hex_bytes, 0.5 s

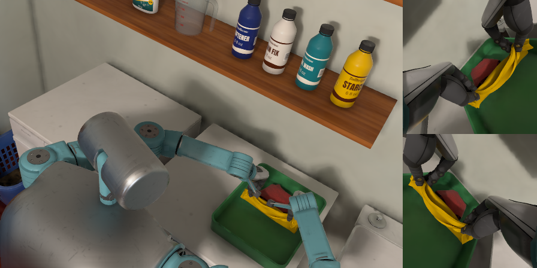R 440 1025 780, 3 100 5, 46 -6 89, 2, tips 16 34 125, 21 50 125, 6 52 125. L 324 1024 866, 4 100 4, -73 5 -68, 2, tips 17 -32 125, 21 -49 125, 5 -48 125. Base. Camera 1982, 9 67 74, 99 -14 0

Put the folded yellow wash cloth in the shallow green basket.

8255C1AB18048067E3FFF800800800800800800800800800893A30AB5800800800FF9800800800800800800800800800800800800
